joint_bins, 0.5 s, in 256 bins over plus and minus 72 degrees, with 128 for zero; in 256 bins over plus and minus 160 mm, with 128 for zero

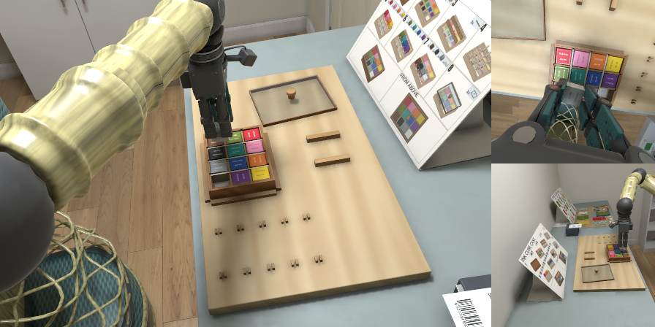R joints 137 48 56 120 118 79 79, 602 -188 124, 1 0 -100, -31 -95 -1, 32. Torso joints 443. Camera 499 -866 691, 15 69 -71, 95 -30 -10

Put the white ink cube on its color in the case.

131 144 123 135 121 133 110 0 128
